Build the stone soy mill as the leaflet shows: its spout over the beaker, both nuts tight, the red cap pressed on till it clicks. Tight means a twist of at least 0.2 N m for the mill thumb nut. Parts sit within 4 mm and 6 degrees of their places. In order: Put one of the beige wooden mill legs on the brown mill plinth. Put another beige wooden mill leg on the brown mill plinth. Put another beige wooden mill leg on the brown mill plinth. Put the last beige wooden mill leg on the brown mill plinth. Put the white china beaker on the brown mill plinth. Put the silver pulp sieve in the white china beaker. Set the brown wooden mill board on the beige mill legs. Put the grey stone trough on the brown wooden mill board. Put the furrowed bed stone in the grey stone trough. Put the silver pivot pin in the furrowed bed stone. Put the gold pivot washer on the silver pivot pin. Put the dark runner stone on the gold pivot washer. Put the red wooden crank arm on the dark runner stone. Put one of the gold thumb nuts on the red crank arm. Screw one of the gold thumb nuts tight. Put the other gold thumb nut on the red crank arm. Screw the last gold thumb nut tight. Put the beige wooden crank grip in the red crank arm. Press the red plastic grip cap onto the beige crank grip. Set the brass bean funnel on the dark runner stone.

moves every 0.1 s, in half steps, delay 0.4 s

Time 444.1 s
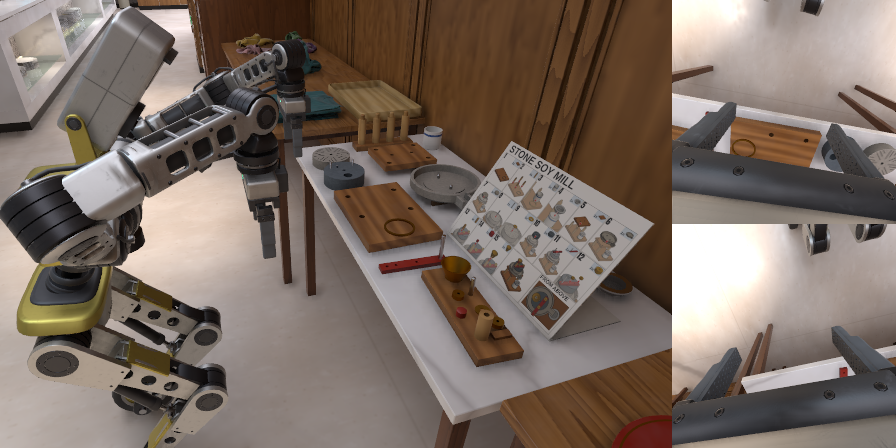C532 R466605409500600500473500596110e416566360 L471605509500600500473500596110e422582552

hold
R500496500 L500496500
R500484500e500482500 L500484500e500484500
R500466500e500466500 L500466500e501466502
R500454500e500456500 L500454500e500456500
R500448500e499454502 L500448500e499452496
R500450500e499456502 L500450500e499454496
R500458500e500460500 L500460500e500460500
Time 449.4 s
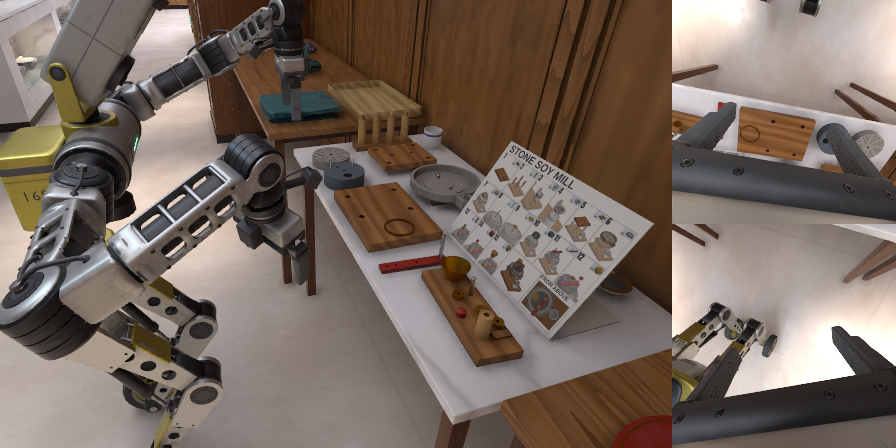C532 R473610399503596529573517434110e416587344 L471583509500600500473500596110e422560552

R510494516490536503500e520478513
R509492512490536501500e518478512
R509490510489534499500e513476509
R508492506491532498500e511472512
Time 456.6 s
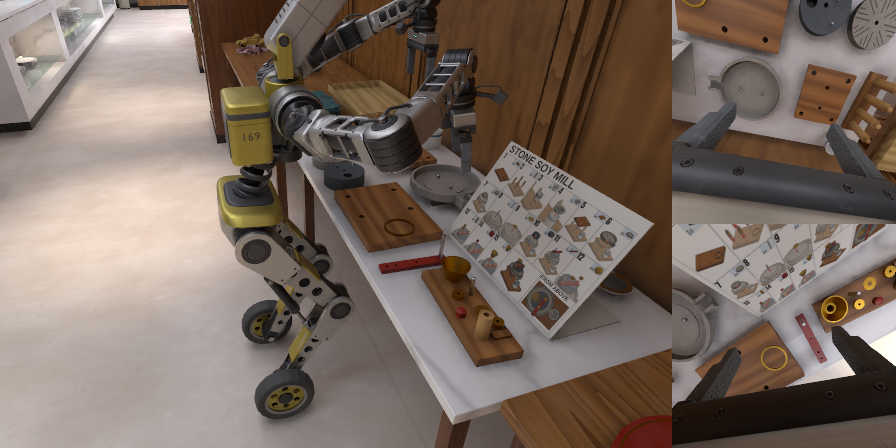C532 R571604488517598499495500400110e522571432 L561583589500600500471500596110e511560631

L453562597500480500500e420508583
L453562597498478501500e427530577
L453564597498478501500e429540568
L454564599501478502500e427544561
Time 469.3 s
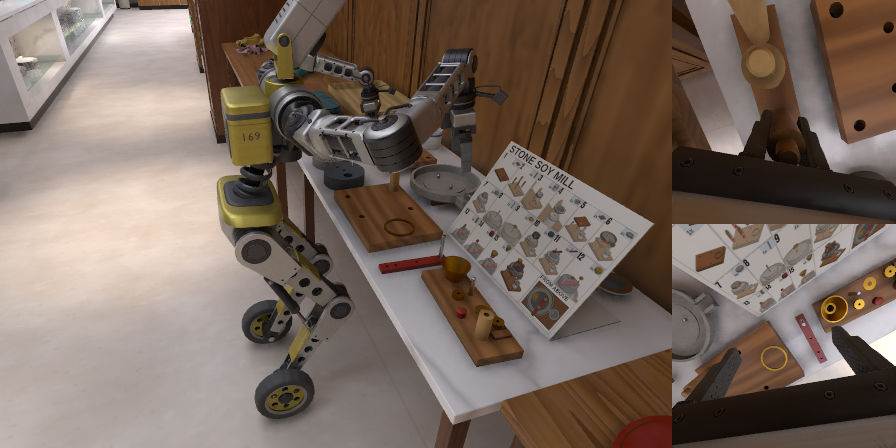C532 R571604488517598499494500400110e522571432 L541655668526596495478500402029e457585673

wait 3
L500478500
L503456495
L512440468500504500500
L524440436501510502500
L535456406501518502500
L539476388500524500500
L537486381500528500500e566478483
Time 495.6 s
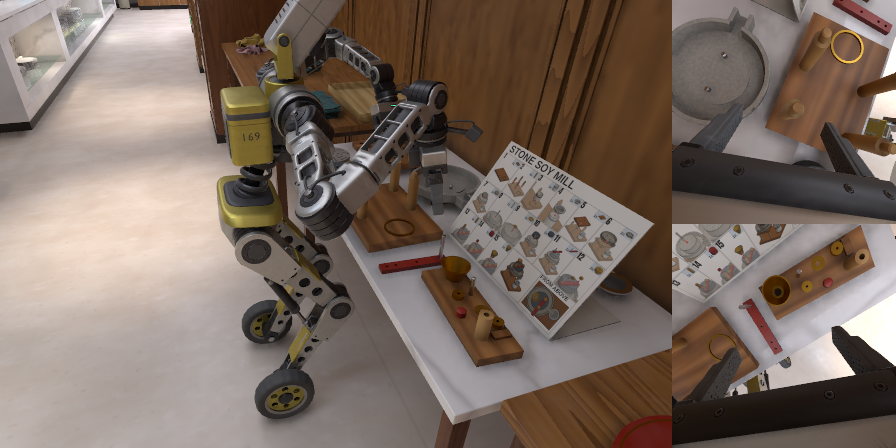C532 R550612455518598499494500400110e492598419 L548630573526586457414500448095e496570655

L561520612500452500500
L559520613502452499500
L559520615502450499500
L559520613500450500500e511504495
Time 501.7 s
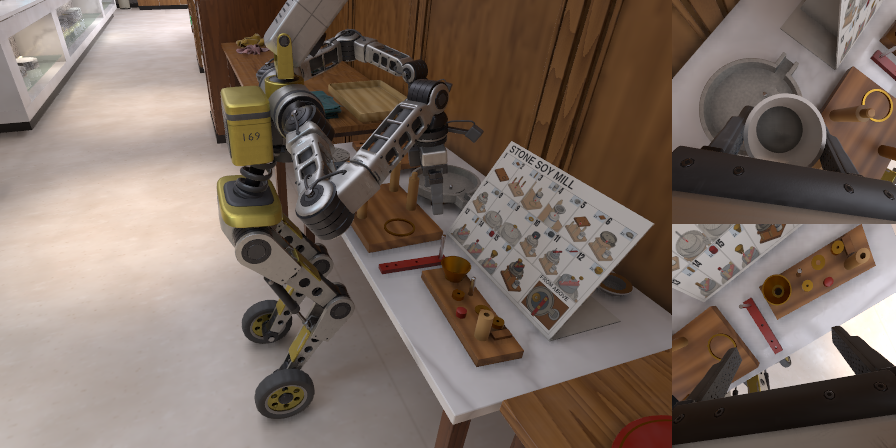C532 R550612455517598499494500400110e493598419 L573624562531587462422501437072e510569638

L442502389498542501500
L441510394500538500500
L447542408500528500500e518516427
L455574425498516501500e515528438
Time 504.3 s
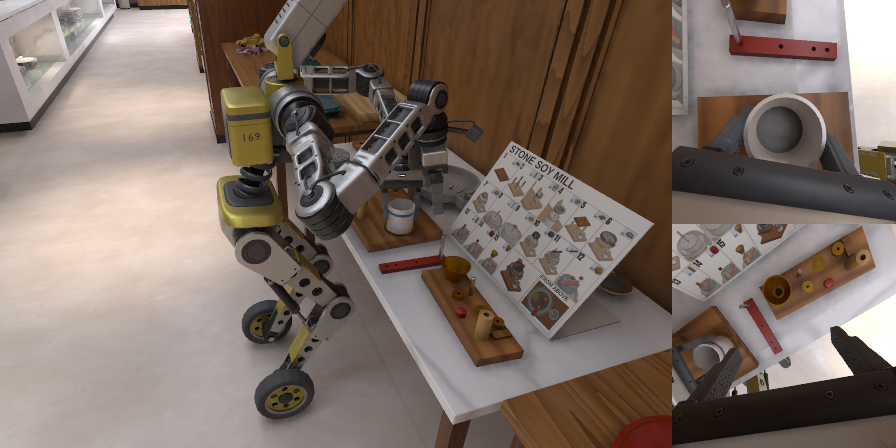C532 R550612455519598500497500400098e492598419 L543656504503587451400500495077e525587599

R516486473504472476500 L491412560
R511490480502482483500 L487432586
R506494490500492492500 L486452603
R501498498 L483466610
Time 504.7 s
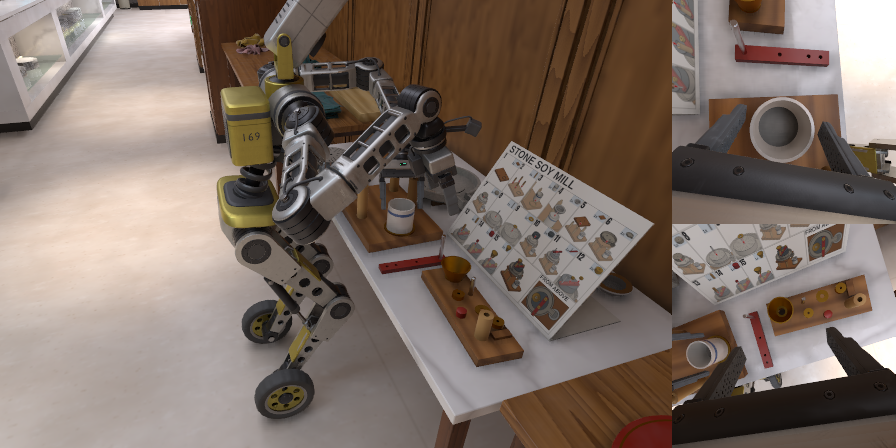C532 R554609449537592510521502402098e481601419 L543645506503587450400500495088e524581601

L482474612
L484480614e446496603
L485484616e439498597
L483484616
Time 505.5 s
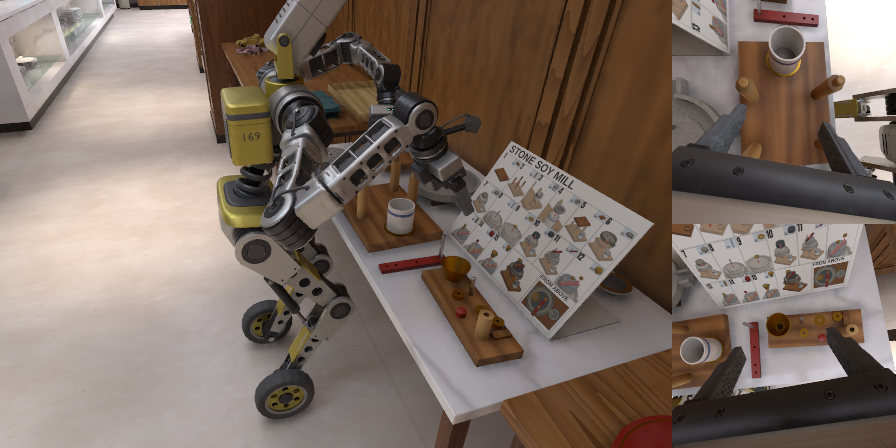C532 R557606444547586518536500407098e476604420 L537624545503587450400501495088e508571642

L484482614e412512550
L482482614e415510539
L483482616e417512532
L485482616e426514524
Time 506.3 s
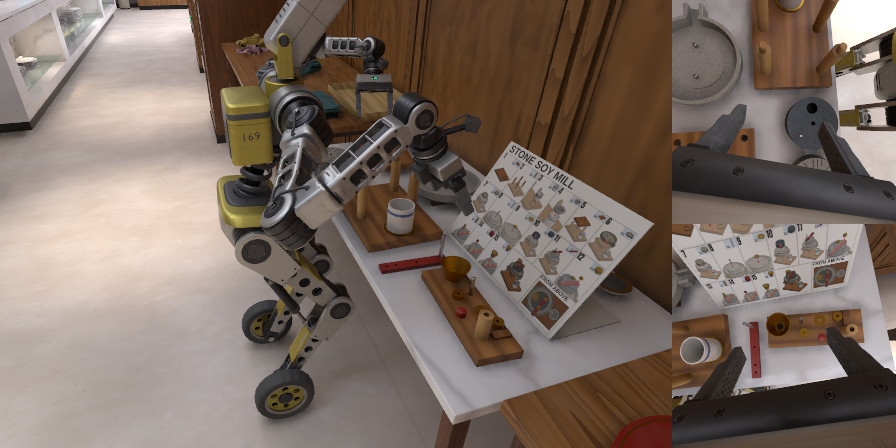C532 R557606444547586518535500406098e477604420 L530615595503587450400501495088e471578669

L487488590
L492492562
L497496534
hold
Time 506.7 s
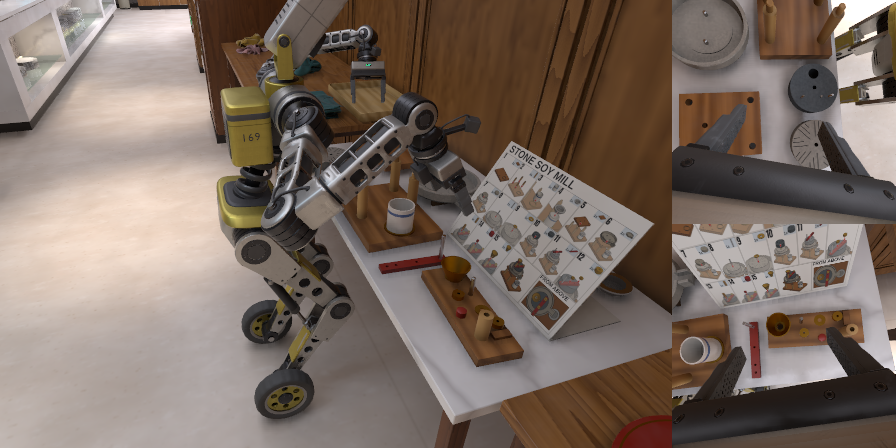C532 R557606444547587518535500406098e477604420 L526611623503587450400501495088e458580672

hold
hold
B499500502
B498500506
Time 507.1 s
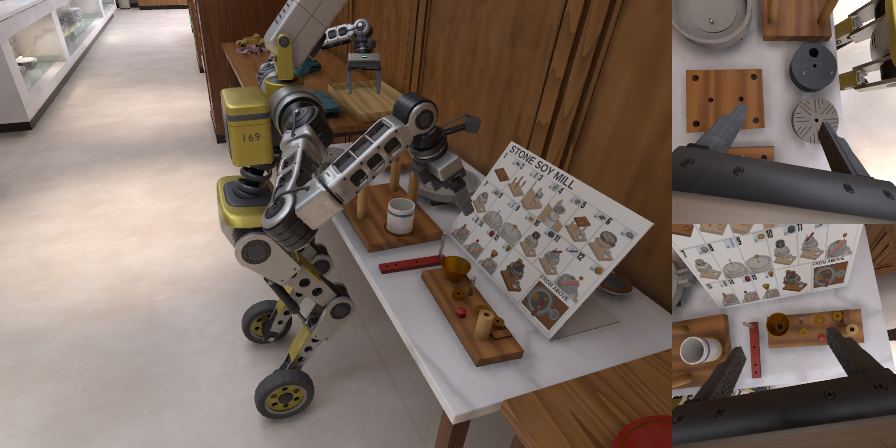C532 R557606444547586518535500406098e477604420 L524608638503587450400501496088e454581673

B497500511
B495500518
B493500524
R501500502 L498500501 B491500530
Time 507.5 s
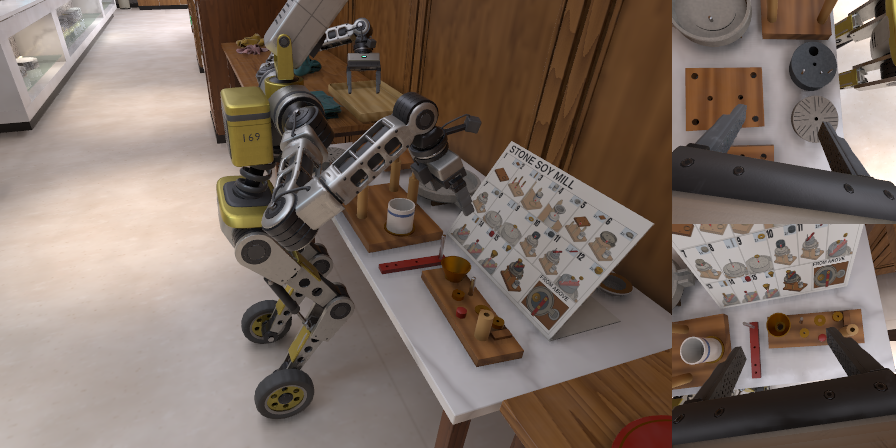C532 R557606445547587518536500407098e477604420 L523608638503587451400500495088e453581673

B490500536
B488499542
B486499547
L498500501 B485499552
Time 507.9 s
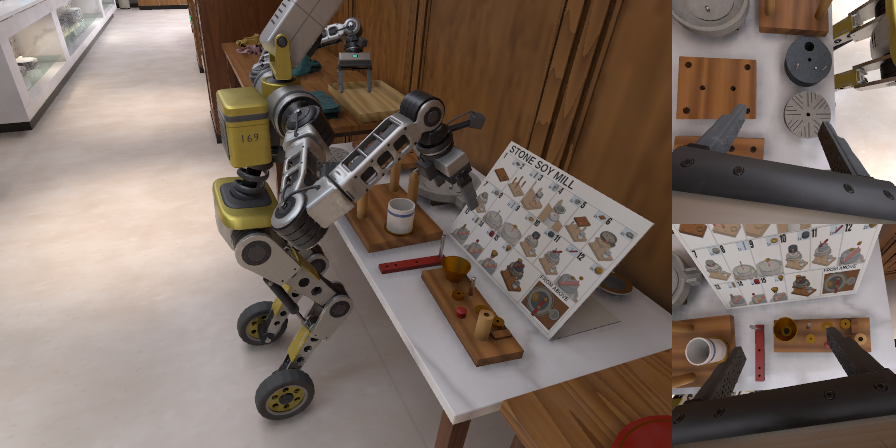C532 R560606450546587521541500409098e481604420 L515608641506587451401500489088e444581672

B484499556
B483499561
R500500500 B481499565
R501500502500498500500 B480499569
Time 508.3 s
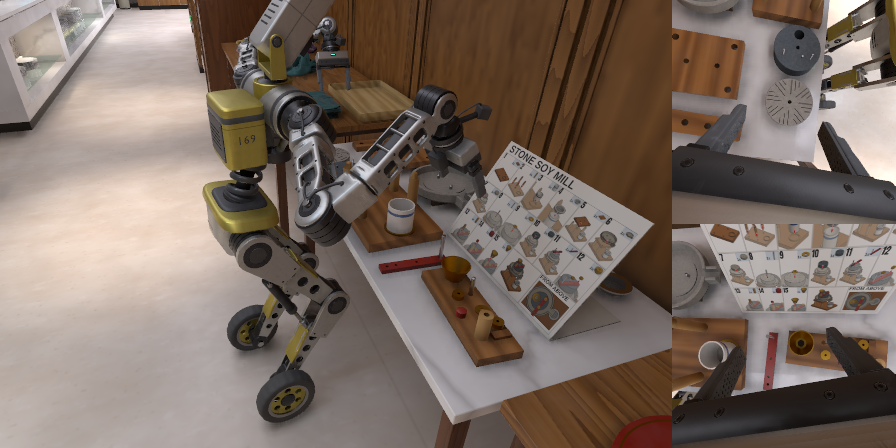C532 R566606462543587526552500414098e492604423 L498609646511587452403500478088e423581668

B479499572
B478499575
B478498577
B477498580
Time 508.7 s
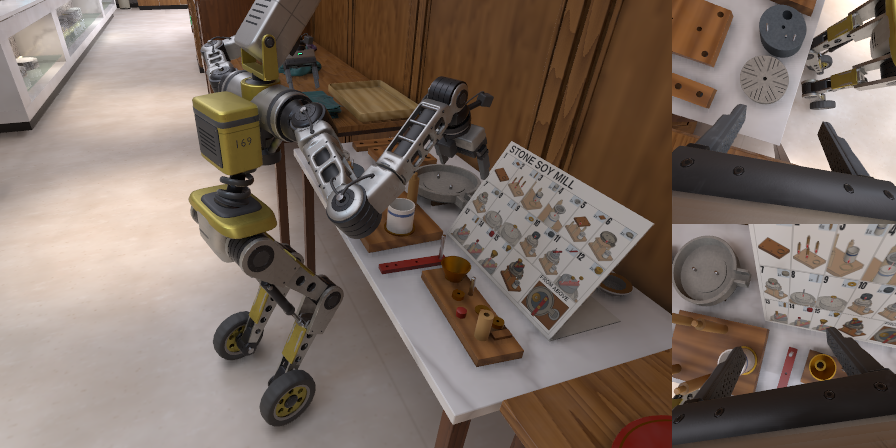C532 R572606484536587534569500427098e506604429 L467609650521587455409500458088e393581657

B477498582
B476498583
B476498583
B476498583
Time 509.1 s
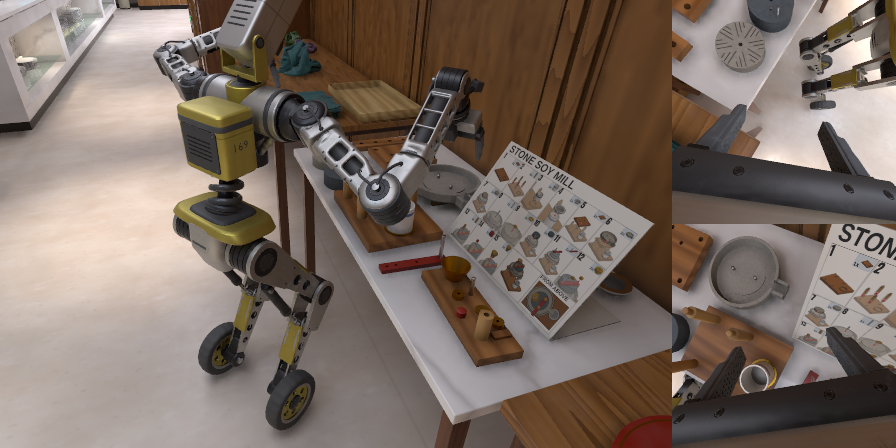C532 R574606509527587542584500446098e522604440 L433609646531587461422500438088e360581636

B476498583
B476498583
B477499582
B477499580
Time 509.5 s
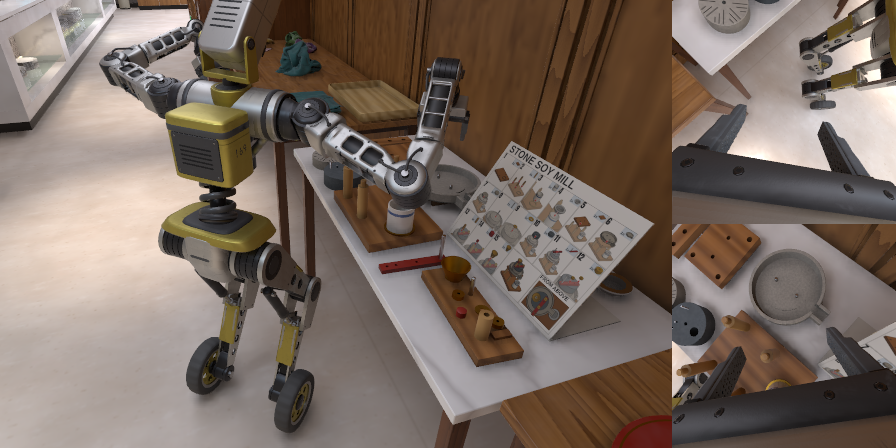C532 R568606536515587547595500469098e536604456 L397609632540587471440500420088e329581605

L500500500 B478498578
B478498576
B479499573
B480499570
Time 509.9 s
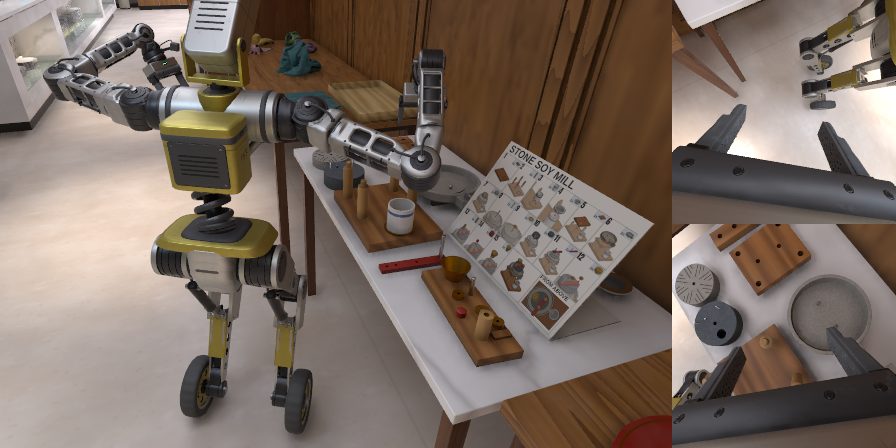C532 R557606561503587550600500494098e545604475 L367609611546587482463500407088e308581566

B481499566
R502500499 B482499562
B483499558
B485499553
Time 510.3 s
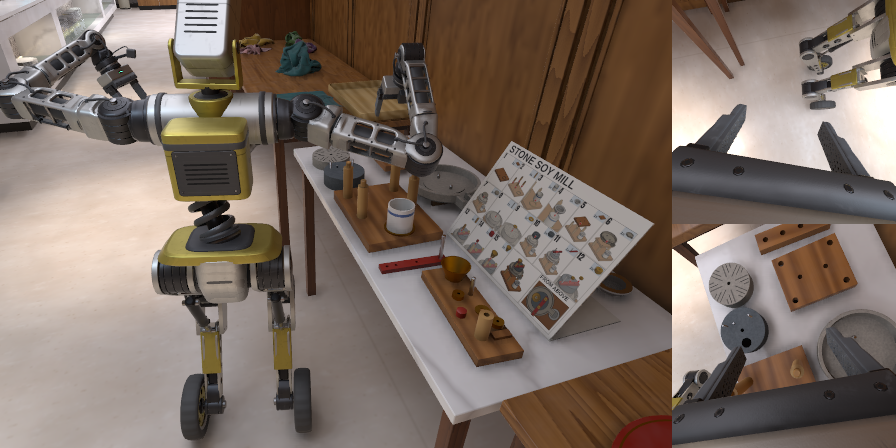C532 R541606580491587549599500517098e549604494 L344608585549587493485500401088e297581527

B486499548
B488500543
B489500537
R500500500 L501500502 B491500531
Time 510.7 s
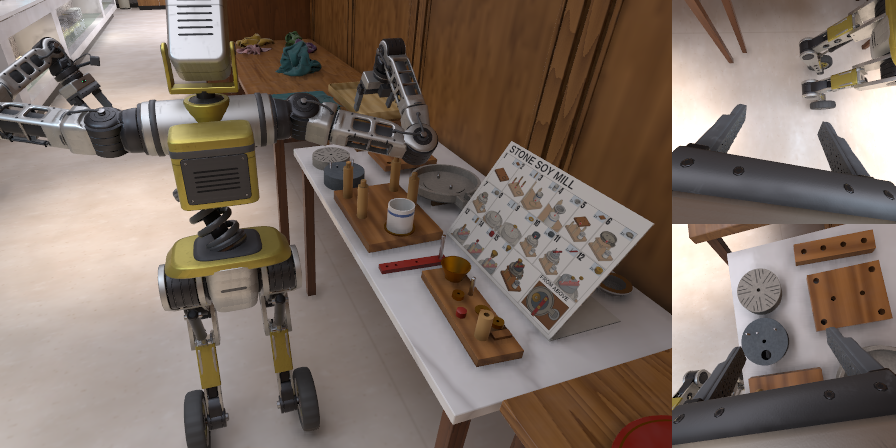C532 R525606592482587547594500535098e549604511 L331609560550587502504500400088e296581494

R502500499 B493499526
R502500499 B495500520
B496500513
R501500498500502500500 L501500502 B498500507
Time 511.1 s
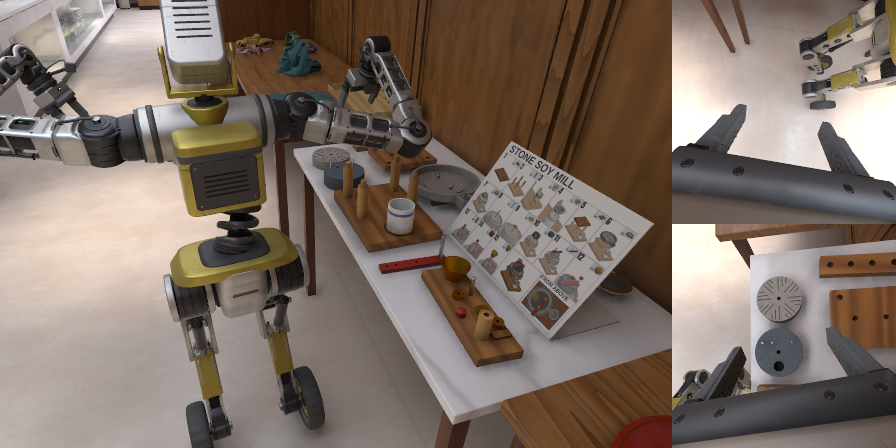C532 R513606599477587544588500547098e548604522 L325609543549587508516500401088e298581471

B497500502
B492500497
L499500498 B483500492
B473500489
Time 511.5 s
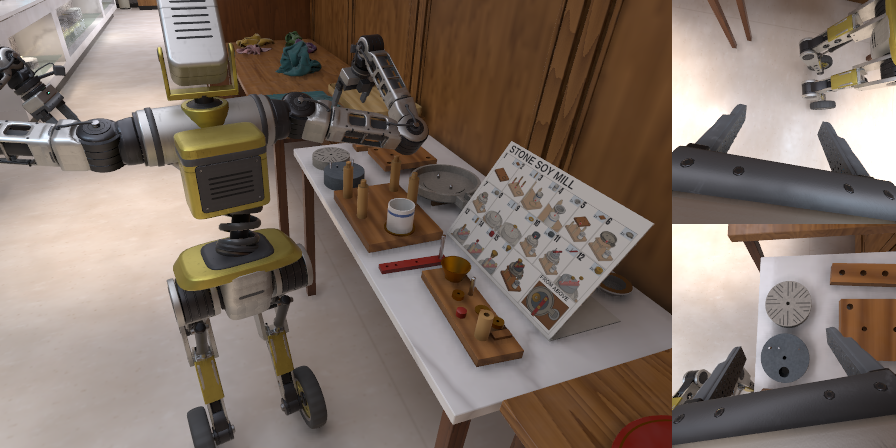C532 R508606601474587543586500551098e546604527 L323608536548587511521500402088e300581461

B463501486
B455501482
B448501479
L502500499 B443501477
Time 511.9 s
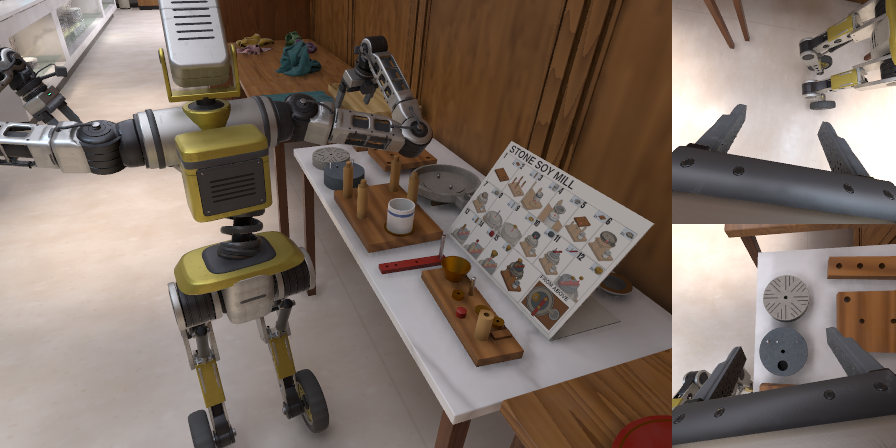C532 R512606596475587543587500550098e548604522 L326609533549587510520500402088e302581459

B438501475
B435502473
B433502472
B433502473
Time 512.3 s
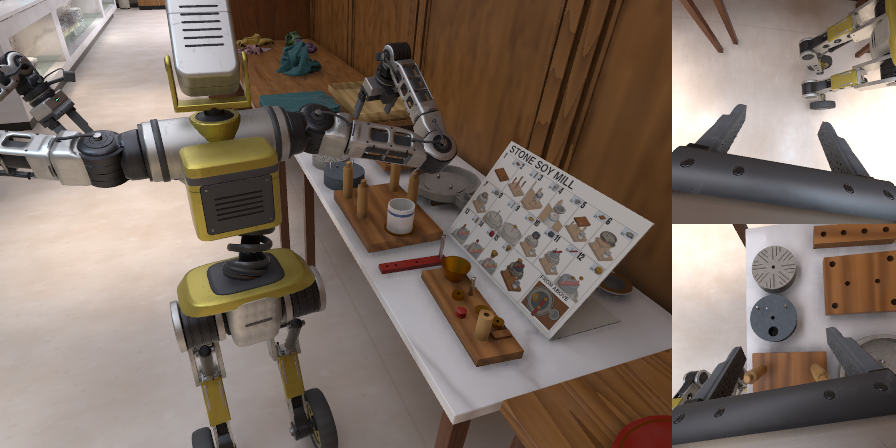C532 R527606572478587545590500545098e558604499 L338608520549587507514500401088e309581448

B434501473
B436501474
B439502475
R500500500 B444502477
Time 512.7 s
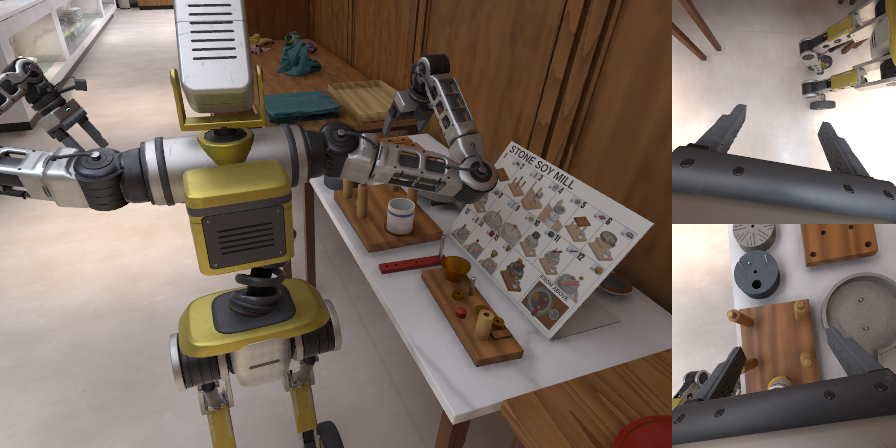C532 R544606541481587546593500538098e571604462 L352609503549587504507500400088e318581432

B451501480
B459500483
B467500486
R499500502 B475500490
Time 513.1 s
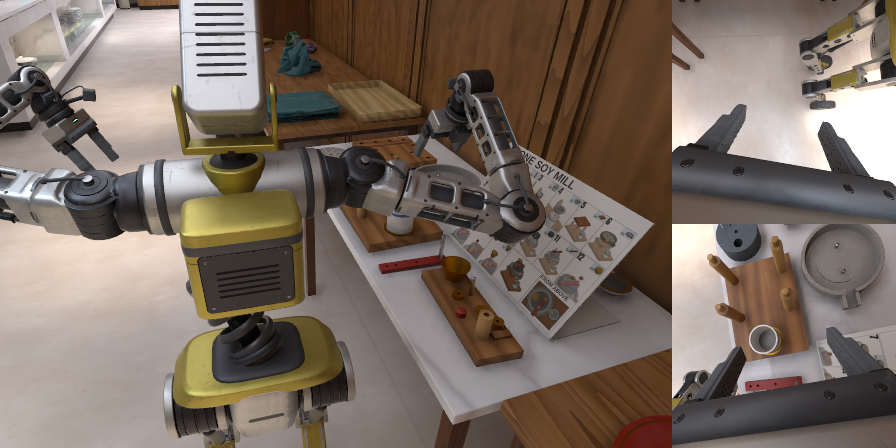C532 R562606502485587548596500529098e580604425 L367608481549587499498500400088e326581415

B484500494
hold
hold
hold
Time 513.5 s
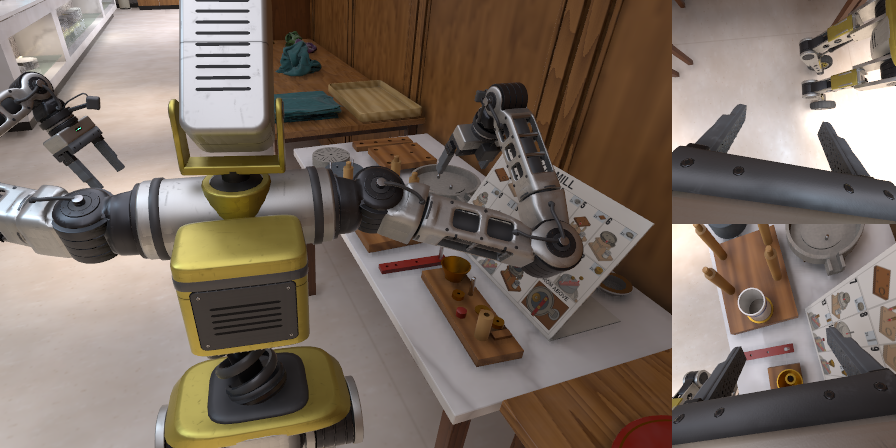C532 R570606479488586549597500525098e585604399 L374608469549587497493500400088e331581404

hold
hold
hold
hold
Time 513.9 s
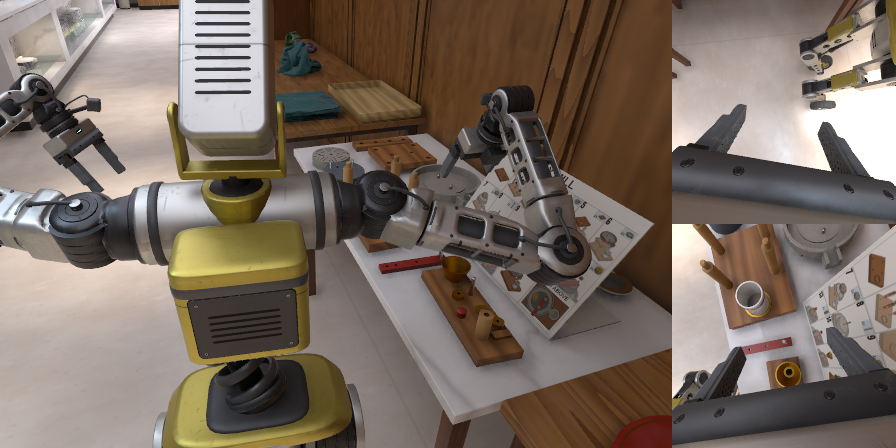C532 R571606476488587549597500524098e586604394 L375609467549587497493500400088e332581401

B500500493
B500500481
B500500467
R501500498 L502500501 B500500455
B500500444
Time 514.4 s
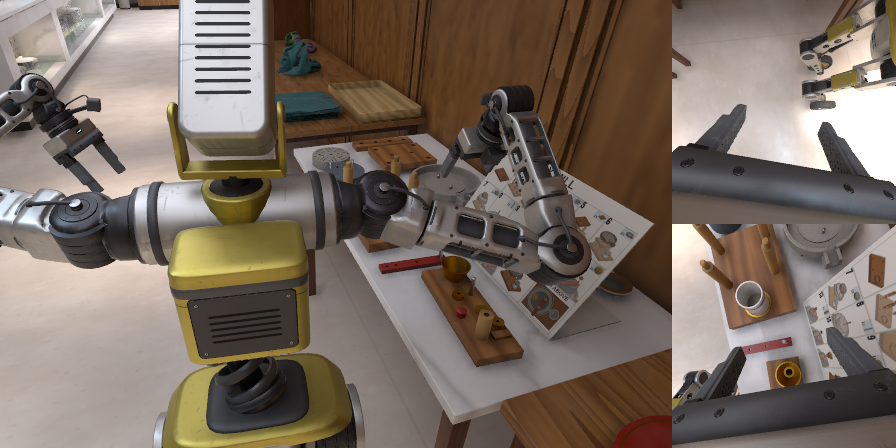C532 R571606477488587549597500524098e586604394 L375609467549587497493500400088e332581402

B500500436
R502500499 B500500431
B500500428
B500500427
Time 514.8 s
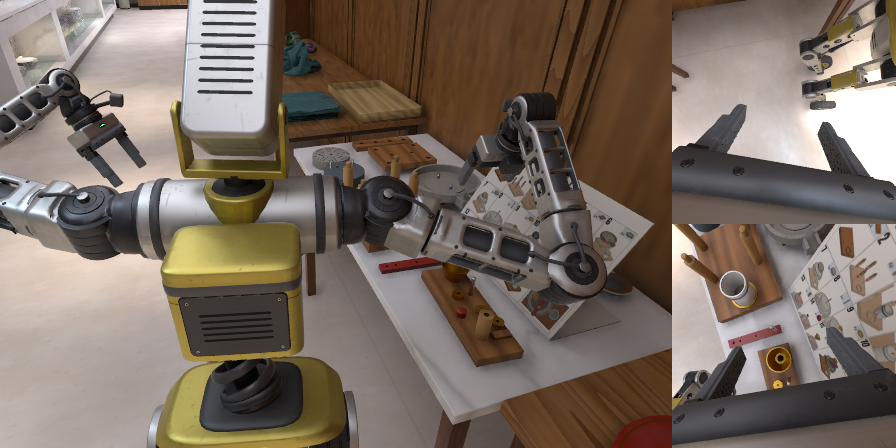C532 R579606466493587549599500515098e586604383 L383609475549587492483500401088e334581414

B500500429
B500500434
B500500442
B500500451
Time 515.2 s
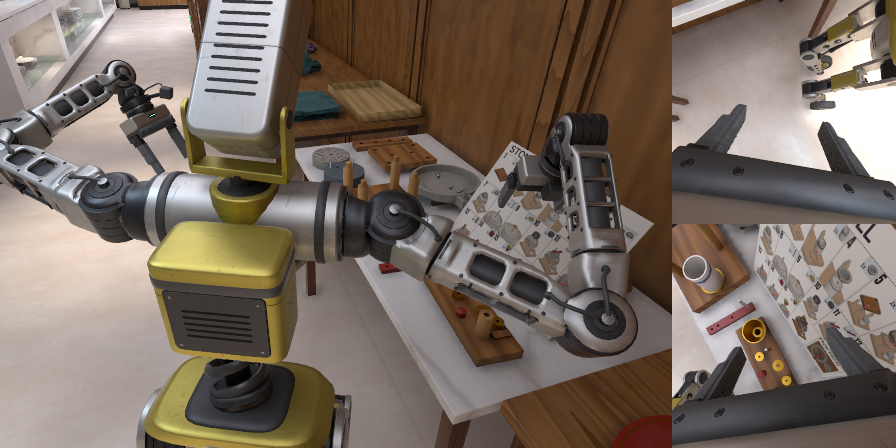C532 R593606440503587550600500494098e582604357 L403609489546587482463500407088e342581440

B500500463
R499500502 B500500476
L498500501 B500500488
R499500502 B507500491
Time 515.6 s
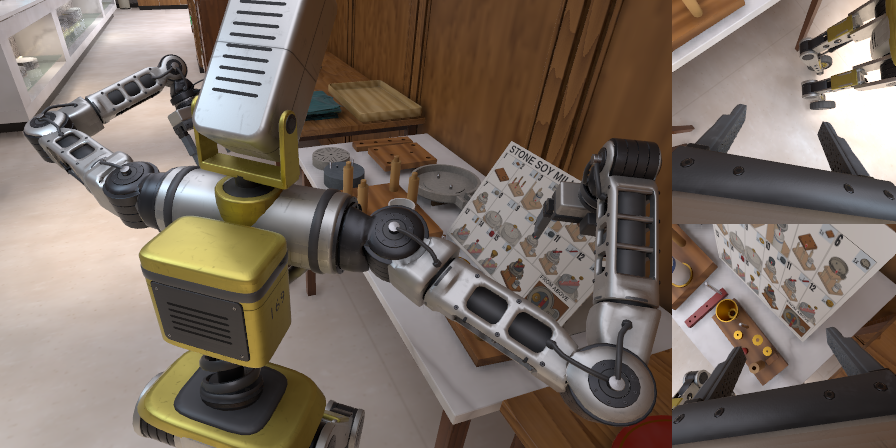C532 R601606412513587548597500474098e574604333 L425609499541587473445500416088e356581463

B520500481
B535499466
B547498453
R502502499 B554497446
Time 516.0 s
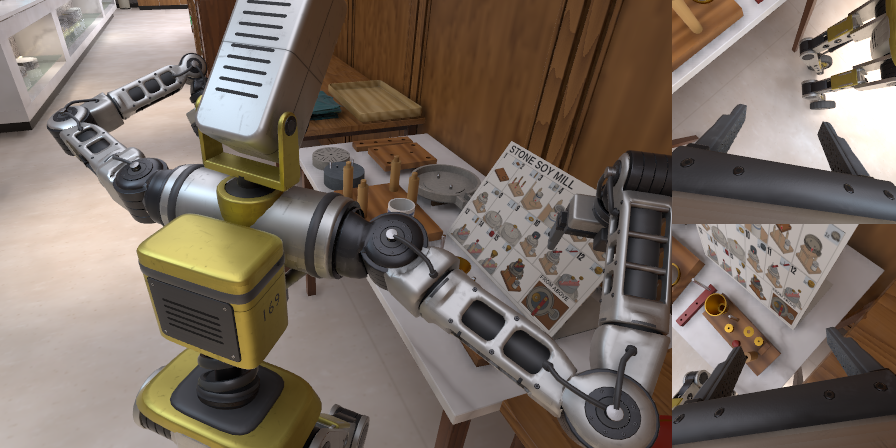C532 R603606401517587547594500466098e569604324 L435609502539587470438500421088e362581472

L502500501 B555497444
L502500499 B551498448
B542498457
B528499471
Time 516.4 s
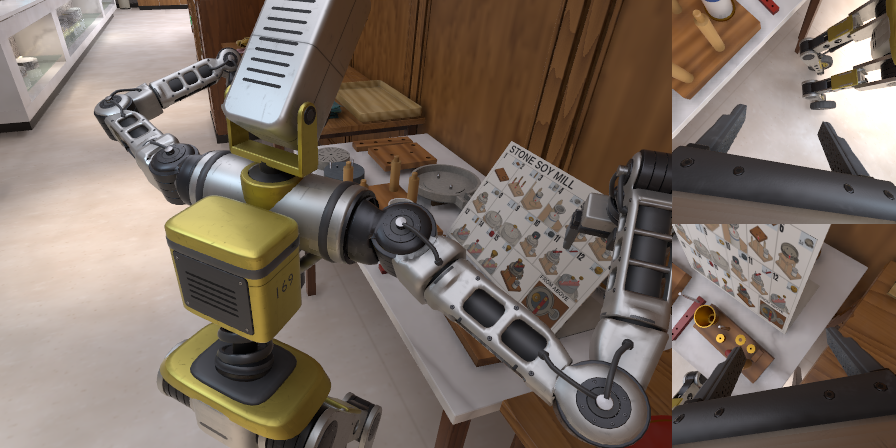C532 R609606400521587545590500457098e569604327 L451608516536587466431500427088e376581493

B512500486
R498498499 L493498498
hold
hold
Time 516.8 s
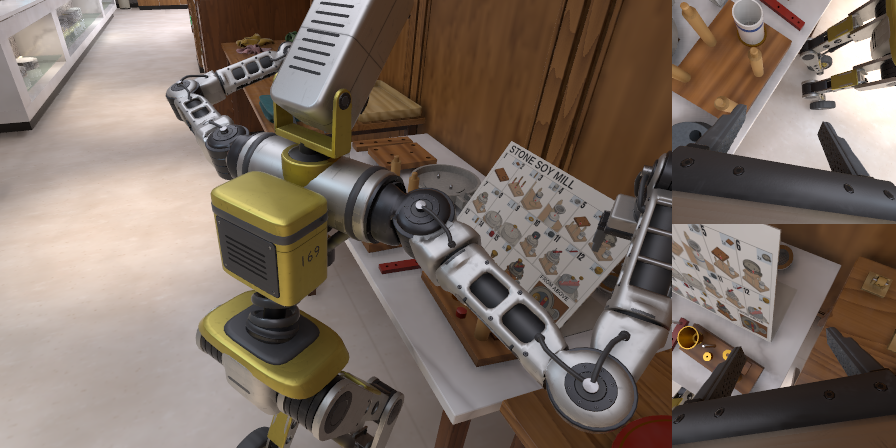C532 R621606396529587541582500443098e569604330 L485609537530587460420500440088e405581525

hold
hold
R522520505507496496500
R548540508514490492500
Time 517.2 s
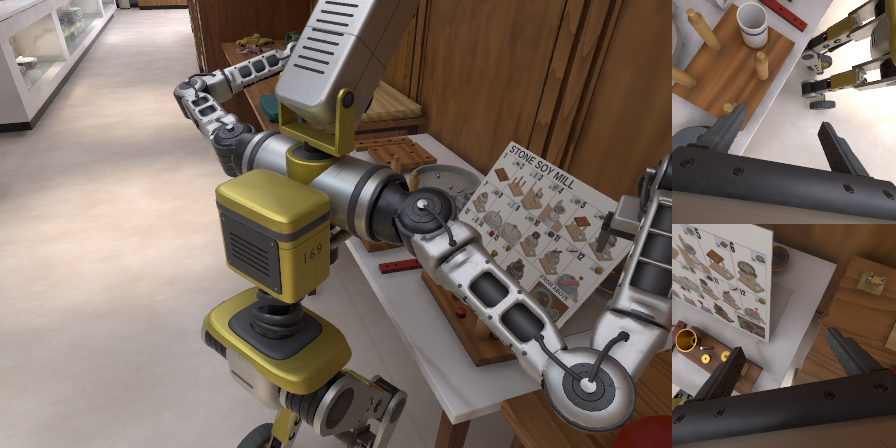C532 R621606395529587541581500442098e568604330 L487609538529587460419500441088e409581529

R569556511522486488500
R582568514527484485500e488530503
R587572516529484484500e501530510
R584572521527484485500e514524515
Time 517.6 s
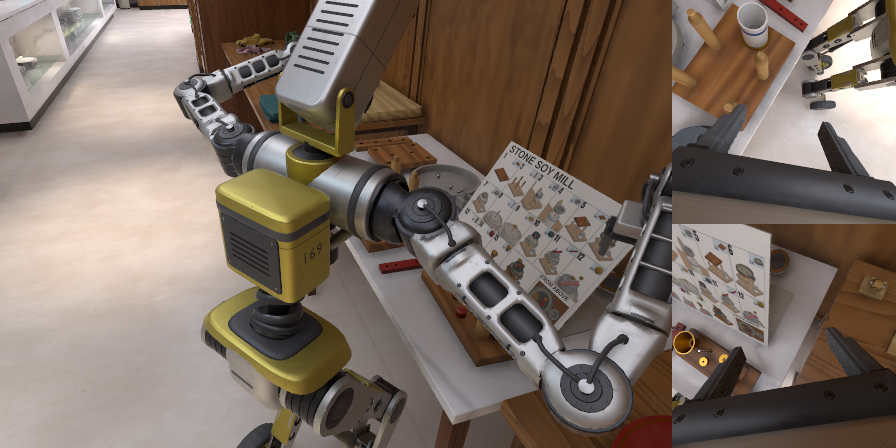C532 R625609396530585544583501444098e568605330 L487609538529587460419500441088e409581529

R578568531523482486500e530514521
R571564541518482489500e545504530
R562558554514482492500e555492535
R552550563511482493500e560480538
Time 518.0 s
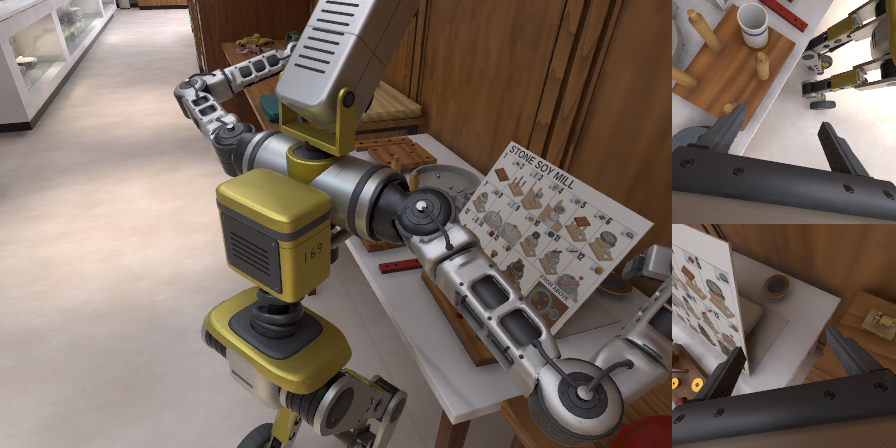C532 R640622399531573561588502453098e566610331 L487608538529587460419500441088e409581529

R537538554505486497500e552472534
R525526541503490497500e542464526
R517522535503492497500e539450523
R517522533502492499500e545426530
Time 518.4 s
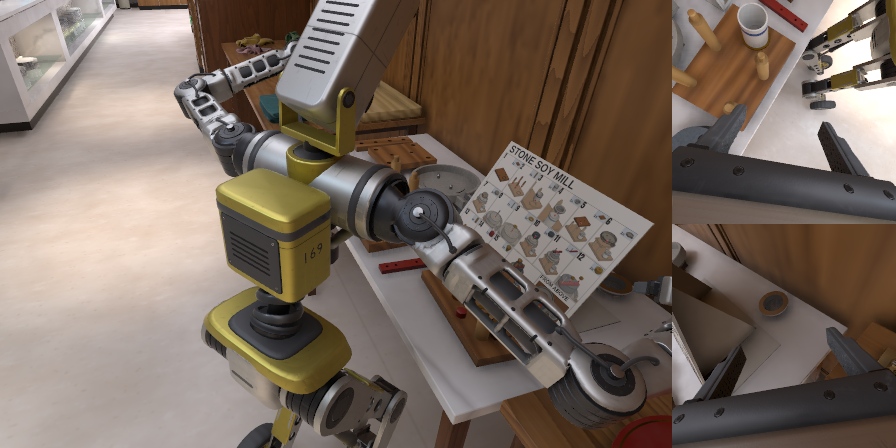C532 R657638409525560576595501468098e575610337 L487609538529587460419500441088e409581529

R516528539502490499500e554418548
R513536550502488499500
R508538556502488499500
R503540557502488499500e541492570 Le498500501
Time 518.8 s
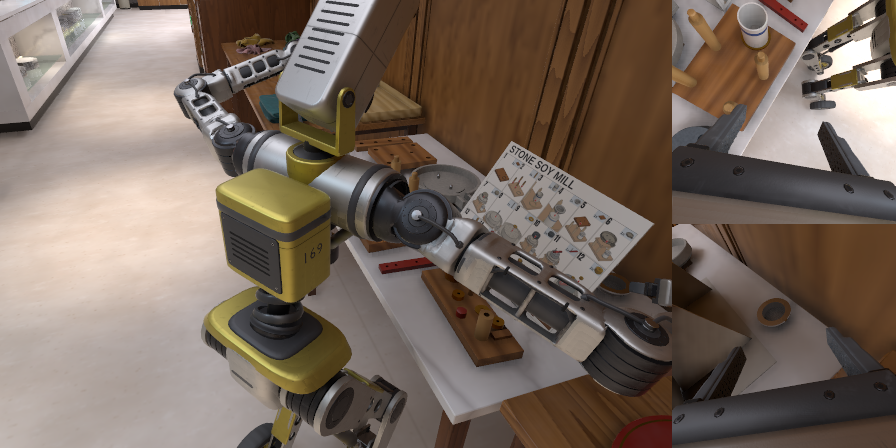C532 R662644418520558579597500476098e586602343 L487609538529587460419500441088e409581529

R500540554502488499500e532512558
R498538546502490499500e521520550 Le498504501
R498524532502492499500
hold
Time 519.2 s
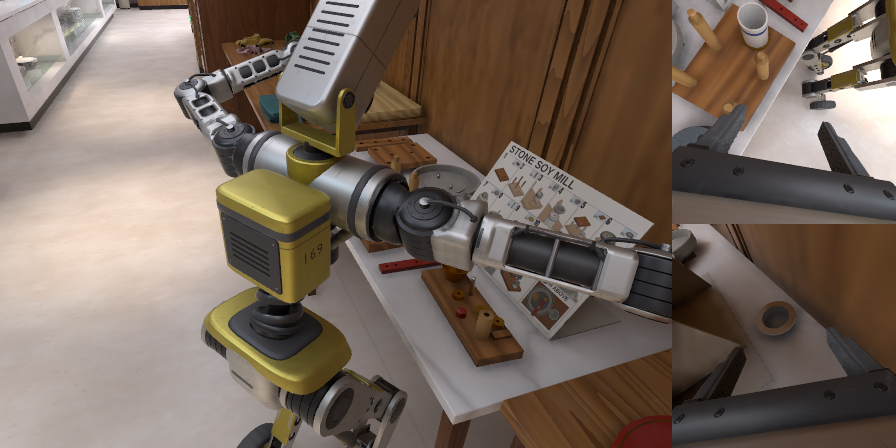C532 R664652429512557581599500485098e598587357 L487609538529587460419500441088e409581529

hold
R500500500
R500500500500500500496
R499506513500504500500
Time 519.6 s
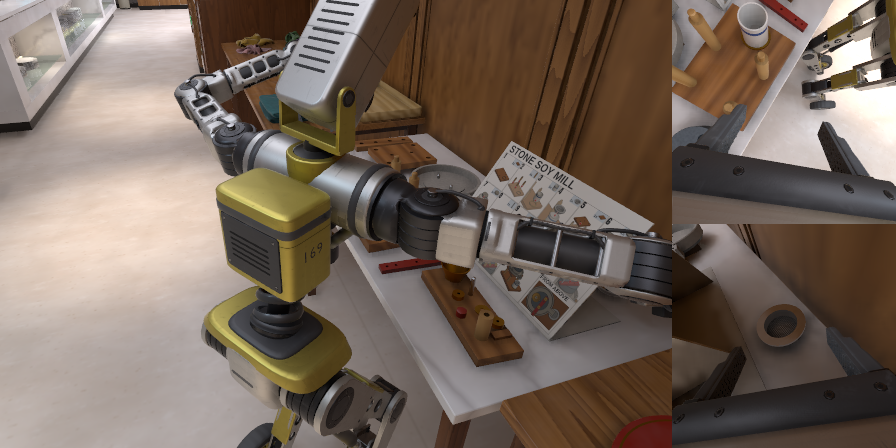C532 R664659438506556583600500492098e603591369 L487609538529587460419500441088e409582529

R497516530500506500500
R495522545502508499500e503518512
R498524548502510499500e504522514
R498522540502508499500e505516517
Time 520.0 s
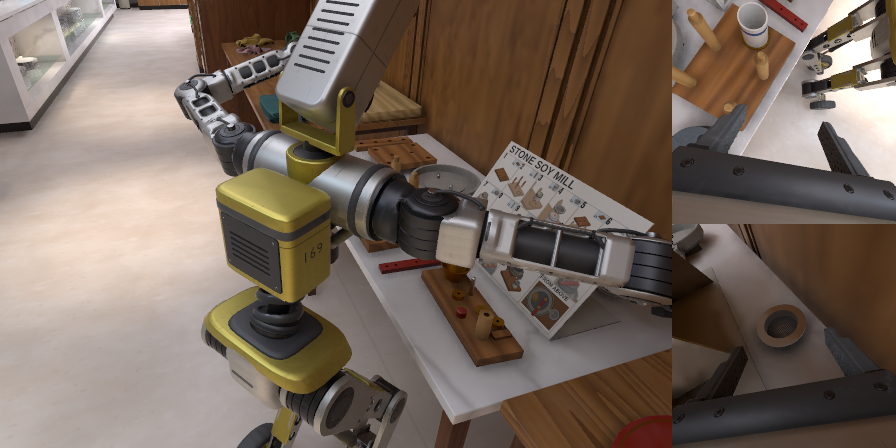C532 R664659438507556583600500492094e603591369 L487609538529587460419500441088e409582529

R499518529e505514519
R501518520
R503518520
R505516517
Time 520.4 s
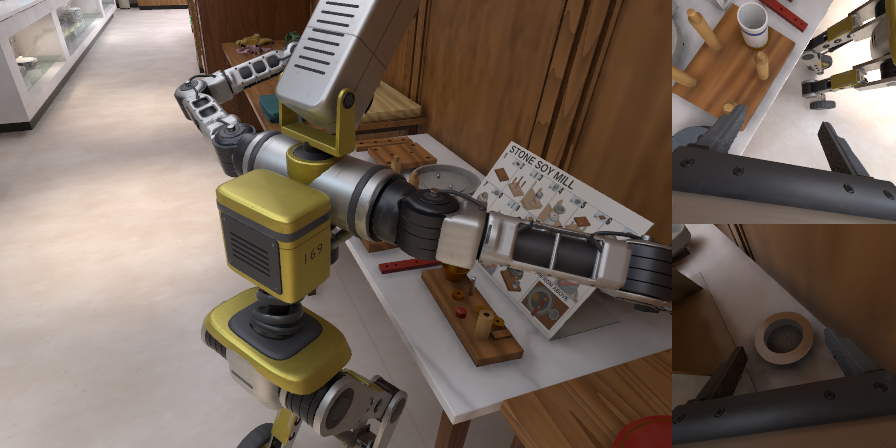C532 R663663448512555583599500486094e604594371 L487608538529587460419500441088e409582529

R502514516
R501510510
R501504504
hold
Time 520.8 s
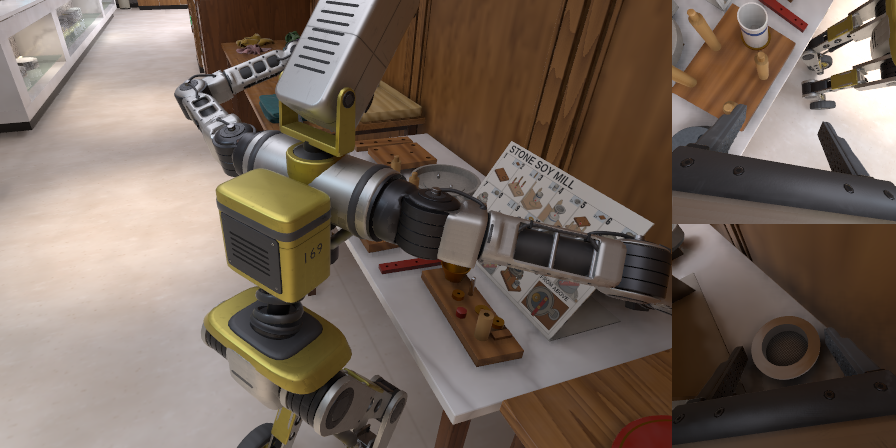C532 R664667453513554583599500485094e605597376 L487609538529587460419500441088e409582529

hold
R500500500500500500460
R500500500500500500460
R500500500500500500460
R500500500500500500490
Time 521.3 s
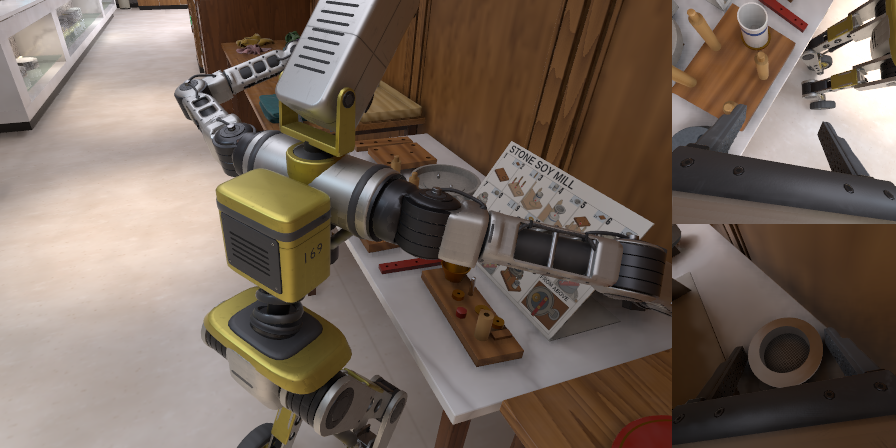C532 R664669454513554583599500485094e605599379 L487609538529587460419500441088e409582529

R500500500500500500490
R500500500500500500490
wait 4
R499486490
R498470478
R499458457
R498452438500502500500
